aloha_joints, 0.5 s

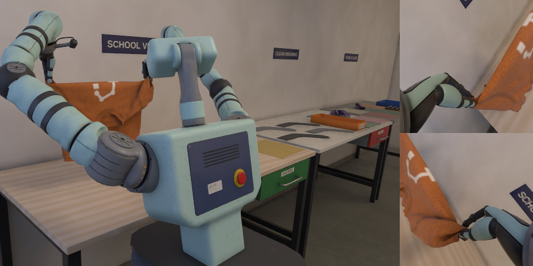R joints 110 64 -41 72 124 -123 60, 602 -252 1211, 0 0 -100, 96 28 0, 0, tips 14 37 105, 18 50 106, 2 39 106. L joints 127 56 -69 67 125 -105 60, 624 151 1213, 0 0 -100, -97 25 0, 0, tips 13 -33 106, 17 -43 106, 7 -41 107. Torso joints 161. Base. Camera -535 624 1336, 67 -70 -24, -71 -70 5
[2.215, 0.982, -1.200, 1.162, 2.179, -1.827, 1.051, 0.00, 0.013, -0.033, 0.106, 0.017, -0.043, 0.106, 0.007, -0.041, 0.107, 1.926, 1.112, -0.713, 1.260, 2.163, -2.148, 1.041, 0.00, 0.014, 0.037, 0.105, 0.018, 0.050, 0.106, 0.002, 0.039, 0.106, 0.161, 0.000, 0.000, 0.000]

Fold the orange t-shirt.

[2.214, 0.996, -1.161, 1.084, 2.218, -1.863, 0.922, 0.00, 0.015, -0.059, 0.096, 0.016, -0.027, 0.099, 0.004, -0.031, 0.102, 1.944, 1.121, -0.669, 1.139, 2.221, -2.192, 0.875, 0.00, 0.015, 0.058, 0.096, 0.017, 0.036, 0.101, 0.005, 0.031, 0.102, 0.161, 0.000, 0.000, 0.000]
